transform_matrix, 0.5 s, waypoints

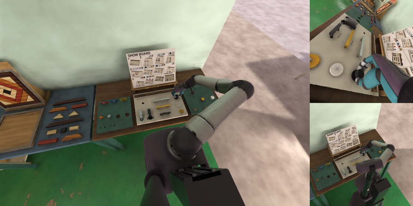R 504 -171 929, 0 -1 -100, 21 98 -1, 24, tips 14 26 124, 23 64 125, 6 65 125, -10 41 57, -22 42 51. Base. Head -12 60. Camera 7 137 1753, 49 -10 -87, -20 -98 0
matrix: -0.977 0.212 -0.004 0.504 0.212 0.977 -0.009 -0.171 0.002 -0.009 -1.000 0.929; gripper: 0.024; thumb: 0.014 0.026 0.124; index: 0.023 0.064 0.125; middle: 0.006 0.065 0.125; ring: -0.010 0.041 0.057; little: -0.022 0.042 0.051
base: 0.000 0.000 0.000
head: -0.201 1.049

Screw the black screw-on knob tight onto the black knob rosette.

matrix: -0.141 0.990 0.001 0.506 0.990 0.141 -0.001 -0.169 -0.001 0.001 -1.000 0.929; gripper: 0.009; thumb: 0.017 0.053 0.115; index: 0.022 0.051 0.121; middle: 0.006 0.055 0.121; ring: -0.010 0.043 0.056; little: -0.021 0.041 0.052
